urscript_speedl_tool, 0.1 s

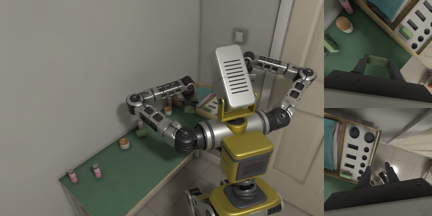R 443 705 1214, 3 98 17, 98 0 -21, 40. L 114 756 1113, 8 94 33, 97 0 -23, 53. Base. Camera 886, -3 56 83, 100 6 0

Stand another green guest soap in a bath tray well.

speedl(in_tool([0.000, 0.000, 0.000, 0.00, 0.00, 0.00]), a=5) # right
rq_move(163) # right
speedl(in_tool([0.175, 0.131, 0.074, -0.21, 0.08, 0.61]), a=5) # left
rq_move(144) # left
set_base([0.000, 0.000, 0.00])
